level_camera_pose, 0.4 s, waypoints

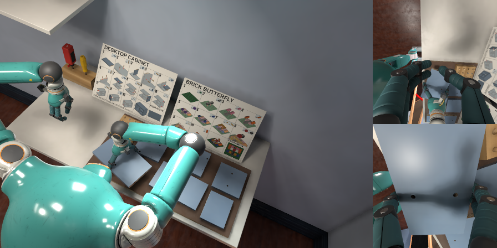R -128 1202 648, 0 100 0, 66 0 75, 126, tips 0 -78 144, 12 75 145, -12 74 146. L -359 995 725, 0 100 1, 40 -1 92, 14, tips 0 16 145, 12 -15 147, -12 -15 147. Base. Camera 1284, 11 80 58, 99 -13 0
R468800412500600500566500575126t500500500i500500500m500500500 L410749431500600501540499592014t500500500i500500500m500500500 B500500500

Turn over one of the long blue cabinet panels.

R468812412501600500542500591121t500535509i500472507m500472507
